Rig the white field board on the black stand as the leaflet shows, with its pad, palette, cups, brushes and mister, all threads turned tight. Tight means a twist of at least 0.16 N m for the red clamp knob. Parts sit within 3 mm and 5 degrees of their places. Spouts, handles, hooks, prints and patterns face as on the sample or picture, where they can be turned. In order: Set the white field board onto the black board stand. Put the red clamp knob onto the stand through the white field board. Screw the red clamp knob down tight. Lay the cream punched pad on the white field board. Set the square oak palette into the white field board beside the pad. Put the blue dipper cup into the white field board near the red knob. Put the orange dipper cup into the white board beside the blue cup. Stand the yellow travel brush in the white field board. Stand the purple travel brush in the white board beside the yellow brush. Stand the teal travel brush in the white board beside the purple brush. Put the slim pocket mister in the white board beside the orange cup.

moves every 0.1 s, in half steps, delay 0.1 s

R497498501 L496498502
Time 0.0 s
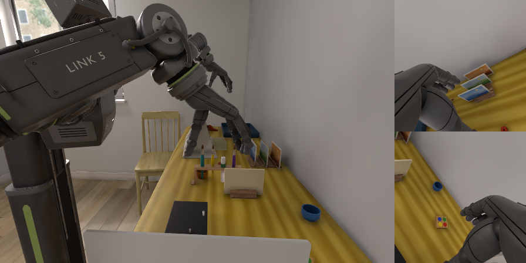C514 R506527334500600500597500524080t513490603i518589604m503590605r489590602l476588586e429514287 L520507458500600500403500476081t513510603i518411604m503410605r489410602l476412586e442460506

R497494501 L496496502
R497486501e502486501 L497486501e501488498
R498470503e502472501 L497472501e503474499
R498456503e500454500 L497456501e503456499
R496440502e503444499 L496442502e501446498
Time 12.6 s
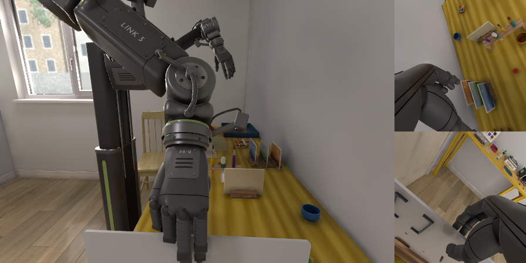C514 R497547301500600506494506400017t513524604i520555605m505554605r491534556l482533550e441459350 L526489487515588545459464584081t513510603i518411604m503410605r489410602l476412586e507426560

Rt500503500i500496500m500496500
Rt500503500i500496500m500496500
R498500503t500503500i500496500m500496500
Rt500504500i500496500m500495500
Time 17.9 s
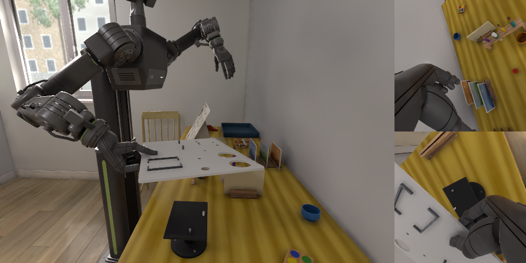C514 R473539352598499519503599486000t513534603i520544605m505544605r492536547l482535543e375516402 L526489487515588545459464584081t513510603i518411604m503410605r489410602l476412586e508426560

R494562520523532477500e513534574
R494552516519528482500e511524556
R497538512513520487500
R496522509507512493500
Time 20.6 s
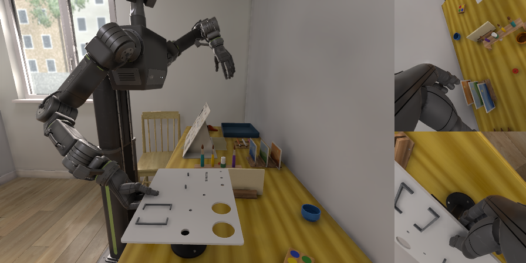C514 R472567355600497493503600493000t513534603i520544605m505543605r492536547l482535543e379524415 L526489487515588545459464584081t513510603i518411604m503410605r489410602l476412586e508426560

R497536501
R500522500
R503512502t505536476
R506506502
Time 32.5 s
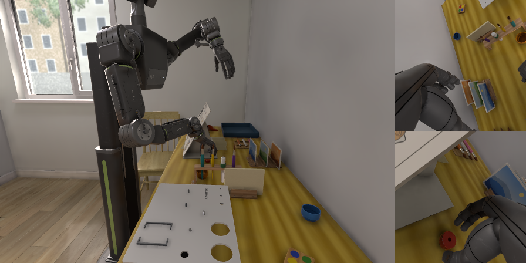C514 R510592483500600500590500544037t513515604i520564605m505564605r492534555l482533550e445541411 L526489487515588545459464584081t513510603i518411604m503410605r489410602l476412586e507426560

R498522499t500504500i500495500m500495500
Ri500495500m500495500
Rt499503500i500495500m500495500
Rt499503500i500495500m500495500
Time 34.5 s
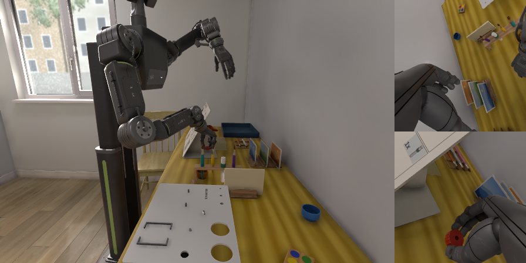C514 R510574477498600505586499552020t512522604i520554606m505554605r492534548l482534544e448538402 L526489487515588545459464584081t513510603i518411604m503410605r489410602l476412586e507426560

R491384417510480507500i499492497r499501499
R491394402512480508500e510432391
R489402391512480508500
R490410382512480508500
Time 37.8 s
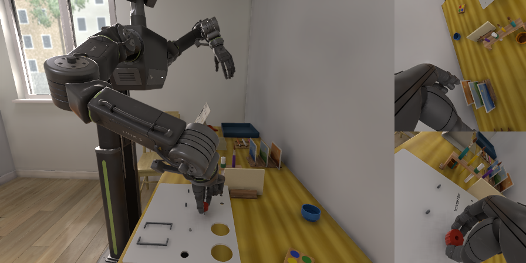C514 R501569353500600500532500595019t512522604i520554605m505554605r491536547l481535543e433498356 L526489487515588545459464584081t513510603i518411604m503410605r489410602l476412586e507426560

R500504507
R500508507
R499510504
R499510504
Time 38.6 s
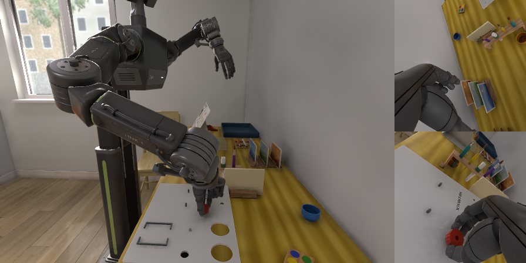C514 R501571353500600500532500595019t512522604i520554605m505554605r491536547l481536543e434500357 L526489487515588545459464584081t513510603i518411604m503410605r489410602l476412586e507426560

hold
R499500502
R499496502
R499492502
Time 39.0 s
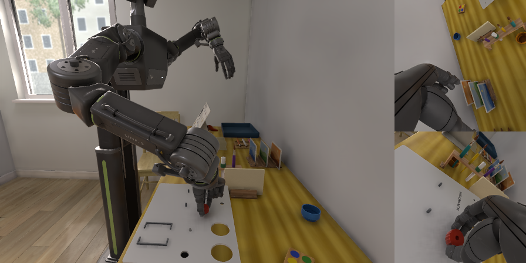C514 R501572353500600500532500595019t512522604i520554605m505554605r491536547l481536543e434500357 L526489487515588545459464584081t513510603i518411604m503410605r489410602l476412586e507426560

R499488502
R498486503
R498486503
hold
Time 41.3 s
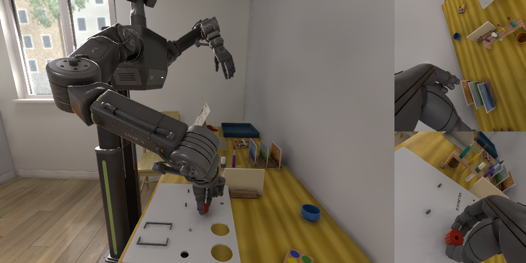C514 R501571353500600500532500595019t512522604i520554605m505554605r491536547l481536543e434499356 L526489487515588545459464584081t513510603i518411604m503410605r489410602l476412586e507426560

hold
hold
hold
R499500502
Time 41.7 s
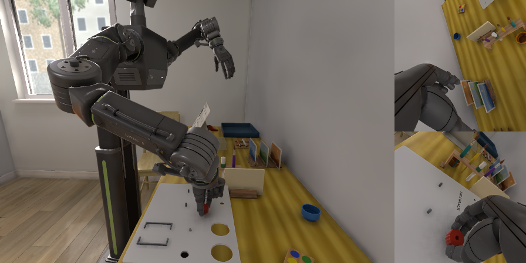C514 R501572353500600500532500595019t512522604i520554605m505554605r491536547l481536543e434500357 L526489487515588545459464584081t513510603i518411604m503410605r489410602l476412586e507426560

R498496503
R498492503
R498488503
R499484502
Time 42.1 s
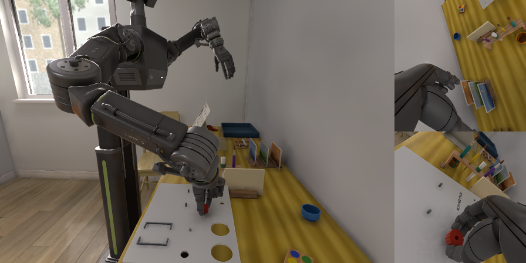C514 R501571354499600500532500595019t512522604i520554605m505554605r491536547l481536543e434500357 L526489487515588545459464584081t513510603i518411604m503410605r489410602l476412586e507426560

R499486502
hold
R498494503
hold
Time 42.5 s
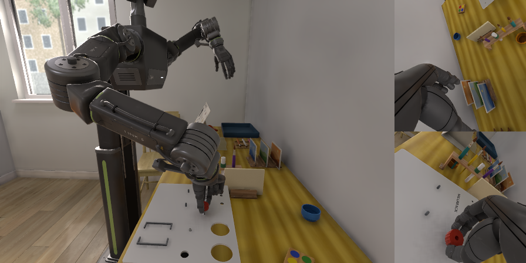C514 R501569354499600500532500595019t512522604i520554605m505554605r491536547l481536543e433499356 L526489487515588545459464584081t513510603i518411604m503410605r489410602l476412586e507426560

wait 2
R499500502
R499502502499500497500
R499504502
R499508502
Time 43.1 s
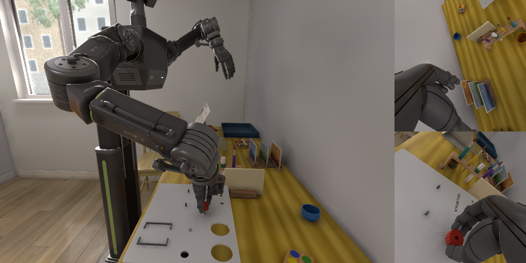C514 R501570354500600500532500595019t512522604i520554605m505554605r491536547l481536543e433499356 L526489487515588545459464584081t513510603i518411604m503410605r489410602l476412586e507426560

R499508502
R499510502
R499508502
hold
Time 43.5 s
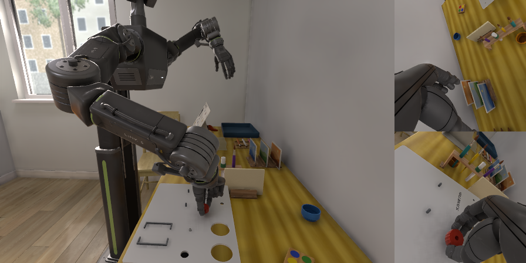C514 R501571353501600500532500595019t512522604i520554605m505554605r491536547l481536543e433500356 L526489487515588545459464584081t513510603i518411604m503410605r489410602l476412586e507426560

hold
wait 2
R499500502
R498496503
R498492503
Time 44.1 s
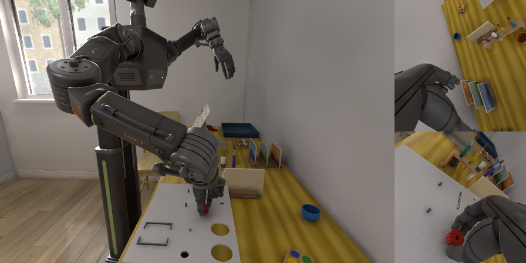C514 R502571353501600500532500595019t512522604i520554605m505554605r491536547l481536543e434500357 L526489487515588545459464584081t513510603i518411604m503410605r489410602l476412586e507426560

R498488503
R499486502
R499486502
hold
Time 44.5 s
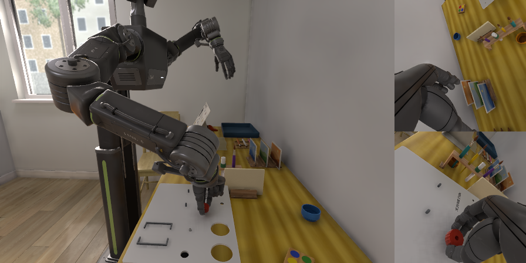C514 R502570353501600500532500595019t512522604i520554605m505554605r491536547l481536543e433499356 L526489486515588545459464584081t513510603i518411604m503410605r489410602l476412586e507426560

Rt502516495
hold
hold
R498500503
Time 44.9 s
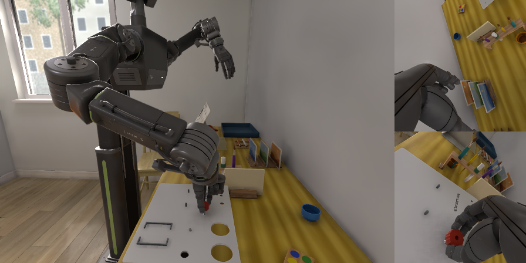C514 R502569353501600500532500595019t513522604i520554605m505554605r491536547l481536543e433499356 L526489487515588545459464584081t513510603i518411604m503410605r489410602l476412586e507426560

R498504503
R498508506501500503500
R499510504
R499508504
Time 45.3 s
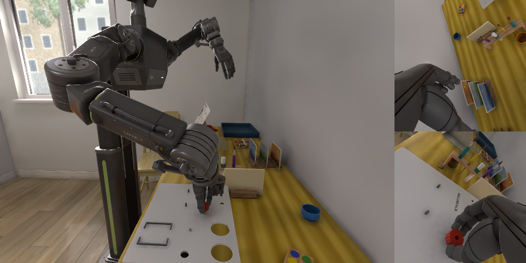C514 R502570354500600500532500595019t513522604i520554605m505554605r491536547l481536543e433499356 L526489487515588545459464584081t513510603i518411604m503410605r489410602l476412586e507426560

R498504503500500500500
R498502503
hold
hold
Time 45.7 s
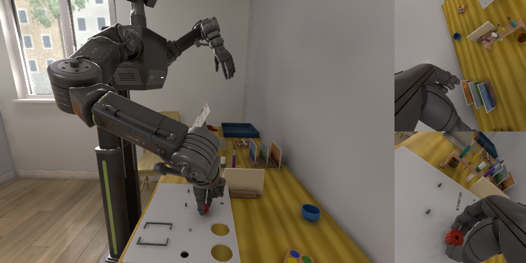C514 R502571354499600500532500595019t513522604i520554605m505554605r491536547l481536543e434500357 L526489487515588545459464584081t513510603i518411604m503410605r489410602l476412586e507426560

R499500502
hold
R499502502
hold
hold
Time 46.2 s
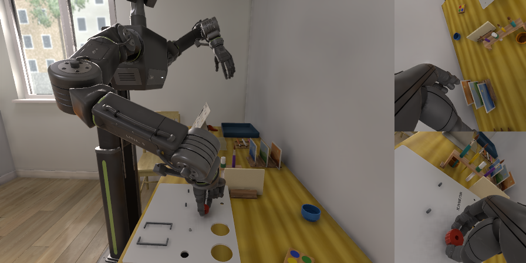C514 R502572354500600500532500595019t513522604i520554605m505554605r491536547l481536543e434500357 L526489487515588545459464584081t513510603i518411604m503410605r489410602l476412586e507426560

hold
R496500502500516500500
R496500499498536499500
R496500499498574499500e443464484
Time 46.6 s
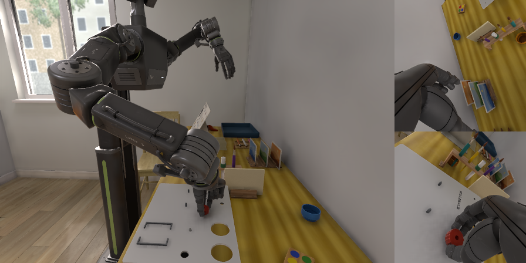C514 R502572354499600500535500594019t513522604i521554605m505554605r491536547l481536543e434500357 L526489487515588545459464584081t513510603i518411604m503410605r489410602l476412586e507426560

R496498499498608499500
R494498501501624498500
R496500499501626498500
R497500501501614498500
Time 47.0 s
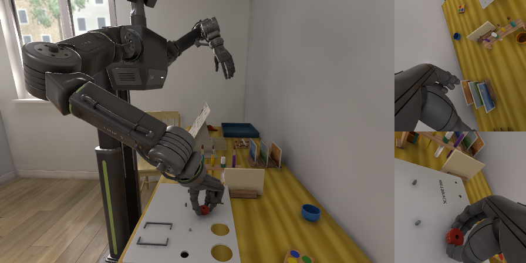C514 R501573353499600499579501561019t512523604i521555605m506555605r491536547l481536543e424493354 L526489487515588545459464584081t513510603i518411604m503410605r489410602l476412586e507426560

R496498502499594497500
R497498505501578496500
R497498505502566497500
R498498506502562497500
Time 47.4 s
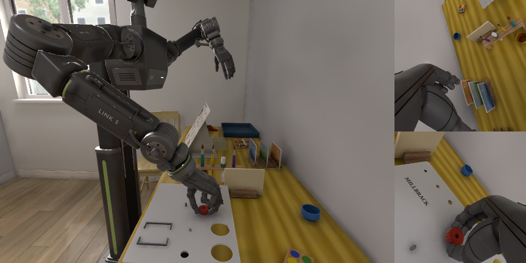C514 R501573353499600499599502513019t513524604i521556605m505555605r491536547l481536543e421483351 L526489487515588545459464584081t513510603i518411604m503410605r489410602l476412586e507426560

R498498506501574498500i497490498m500491497
R499498504499600497500
R499498502498624496500
R498496499496642495500
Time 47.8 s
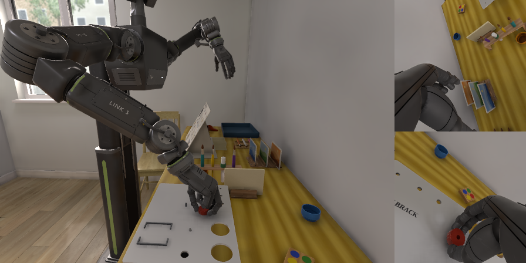C514 R501573354498600501596502471019t511524604i520555605m505556606r491536547l481536543e418485352 L526489486515588545459464584081t513510603i518411604m503410605r489410602l476412586e507426560

R497496498496636495500
R497496501497606498500
R497498501498574499500
R497498501499552502500
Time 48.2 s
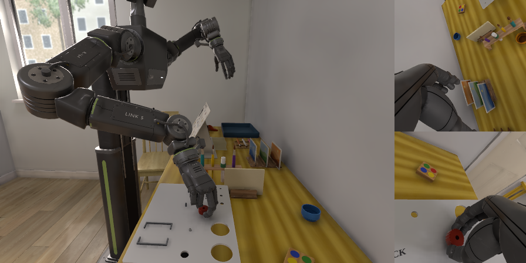C514 R501573354501600500556500417019t512523604i520554606m506555606r491536547l481536543e416503359 L526489487515588545459464584081t513510603i518411604m503410605r489410602l476412586e507426560

R497498501499542502500
R499498504500538500500e528524512
R503498507500536500500e548480482
R505498511500536500500e575432454
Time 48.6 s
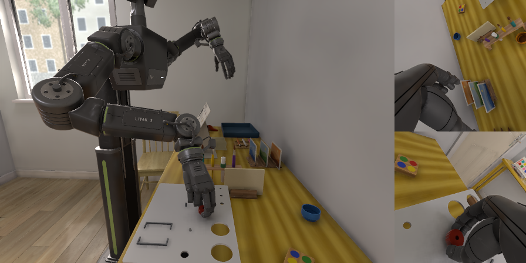C514 R501573354500600500534500406019t512523604i520554606m506555606r491536547l481536543e419510363 L526489487515588545459464584081t513510603i518411604m503410605r489410602l476412586e507426560

R502498508500536500500e592400442
R496498502500540500500t506514496m499488495e600392449
R491498499502542501500e594402464
R489498498502542501500e587414479
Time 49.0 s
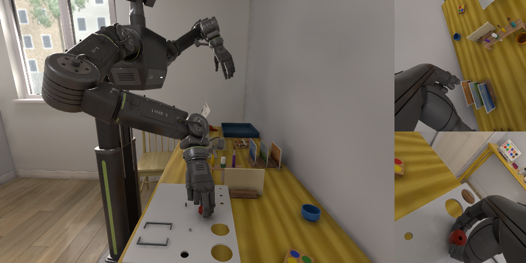C514 R502573354501600500515499401018t510525603i519554606m505558606r491536547l481536543e432498356 L526489486515588545459464584081t513510603i518411604m503410605r489410602l476412586e507426560

R489498498501542503500e580426489
R492498497501542503500e576442498
R494496498501542503500t503512497e565454503
R496496499500542500500e562464508
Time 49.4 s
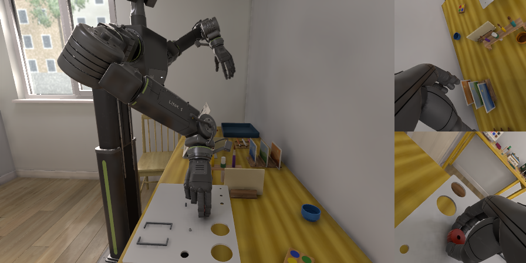C514 R502573354501600500493500400018t515524604i519555606m505556606r491536547l481536543e445486353 L526489487515588545459464584081t513510603i518411604m503410605r489410602l476412586e507426560

R494498501500564500500e578460516
R496498502500596500500t499514496m500490496e601458529
R497498501501626503500e609464539
R497496501501642503500t498513496i499492498m500492497e593476541
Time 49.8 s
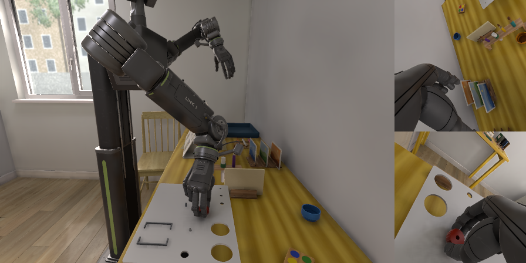C514 R501573354501600500456501410019t516523604i519554606m505555605r491536547l481536543e456480355 L526489487515588545459464584081t513510603i518411604m503410605r489410602l476412586e507426560

R499496502499612502500t499506498i500497499m500496498e569488534
R498496503500564500500t500501500i500501500m500501500
R498498503500522500500t501500500i500502500m500502500
R498498503500502500500t501499500i500503500m499502500
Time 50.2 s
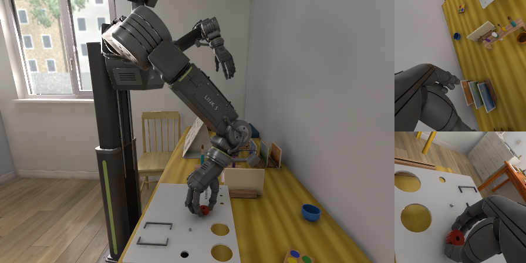C514 R501573353500600500415500448021t515521604i520555606m506556605r491536547l481536543e468477360 L526489487515588545459464584081t513510603i518411604m503410605r489410602l476412586e507426560

R498498503500466500500t501499500i500503500m499502500
R499498502500422500500t501497500i500504500m500504500
R499498502500384500500m500503500
R498500503500364500500e441492470
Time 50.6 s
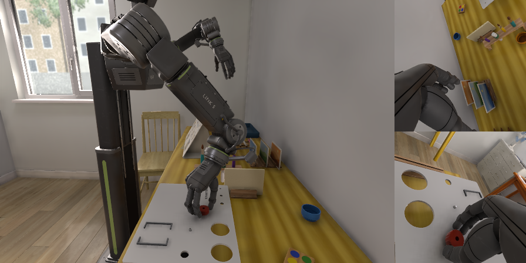C514 R501573353500600500435500424028t516518604i520559606m505560605r491536547l481536543e466475359 L526489487515588545459464584081t513510603i518411604m503410605r489410602l476412586e507426560

R498500506500356500500t498500500i500502500r500499503l501498502e409508460
R498498506501352498500l500499502e379524457
R499498504499352497500t498501500i500501500r500498506l500499503e363524461
R499494502499352497500t498500500r500500504l500499502e361514469
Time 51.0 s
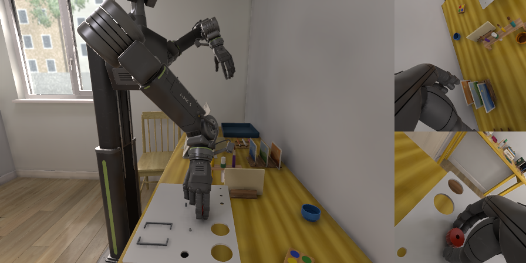C514 R501573354499600501500501400030t514518604i520561606m505560605r491535549l482534545e456476354 L526489487515588545459464584081t513510603i518411604m503410605r489410602l476412586e507426560

R498494499498350496500r500500503l501498503
R498494499497350498500r500500502l501499503
R497494501498350496500l501499502
R494496501498352499500r500500501
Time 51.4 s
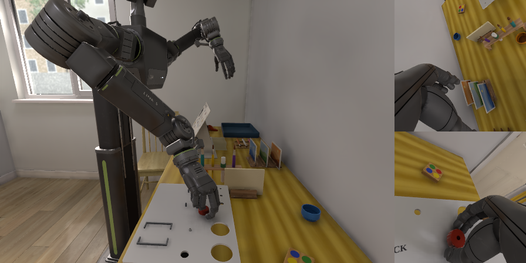C514 R502573354499600500573501431030t513518604i520561606m505560605r491534554l482532548e436477350 L526489487515588545459464584081t513510603i518411604m503410605r489410602l476412586e507426560

R494496501501370498500r500500501l500500501
R496496499501396498500
R500494500501422496500
R504494498499448494500
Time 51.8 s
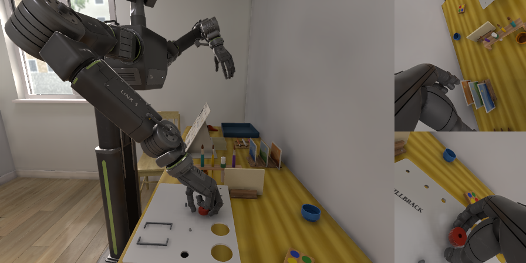C514 R501573354498600500600502494030t513518604i520561606m505561605r492534555l482532549e428474349 L526489487515588545459464584081t513510603i518411604m503410605r489410602l476412586e507426560

hold
R499496497499488497500
hold
hold
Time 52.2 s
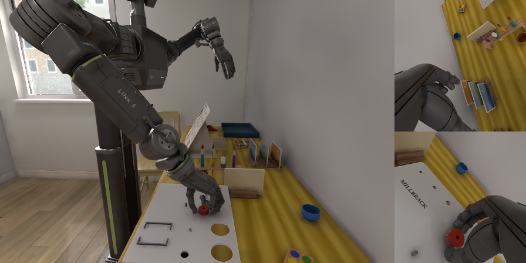C514 R501573354500600499599500511030t513518604i520561606m505561605r491534555l482532549e431471349 L526489487515588545459464584081t513510603i518411604m503410605r489410602l476412586e507426560

hold
hold
R501498503
Rt500503500i500496500m500497500
Rt500505500i500494500m500495500
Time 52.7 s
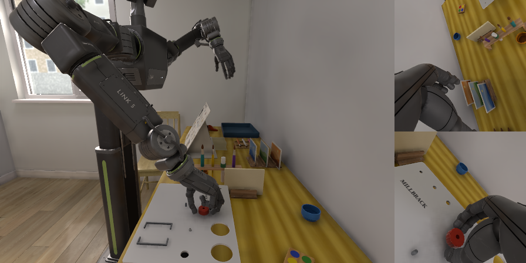C514 R501573354500600500599500511030t513518604i520561606m505560605r491534555l482532549e431471349 L526489487515588545459464584081t513510603i518411604m503410605r489410602l476412586e507426560

Ri500494500m500495500
Rt500504500i500494500m500494500
Rt500501500i500498500m500499500
Rt500507498i500496498m500497498
R498498503t501513496i499494497m500495497r500500498l500501498
